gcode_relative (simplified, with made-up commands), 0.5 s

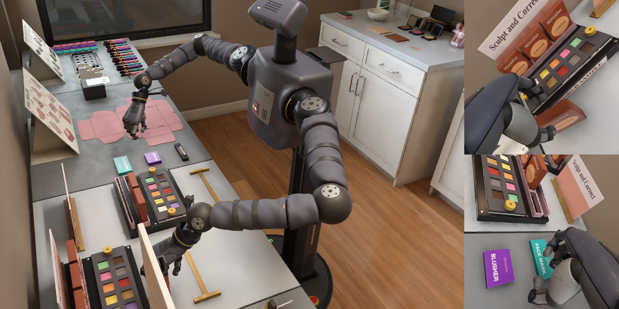R 470 -381 110, 0 0 -100, 65 76 0, 21, tips 17 22 107, 17 72 108, 6 44 74, -10 40 66, -21 39 60. L 580 346 120, 0 0 -100, -98 20 0, 43, tips 15 -18 125, 24 -76 125, 6 -76 126, -10 -40 66, -21 -39 59. Base. Camera 728 1103 1019, -34 -75 -56, -91 41 1

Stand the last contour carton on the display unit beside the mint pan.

T1 G91 G1 X0.0 Y0.0 Z0.0 A0.0 B0.0 C0.0 S21.2
T2 G91 G1 X0.1 Y-0.4 Z-27.3 A0.0 B0.0 C0.0 S42.9
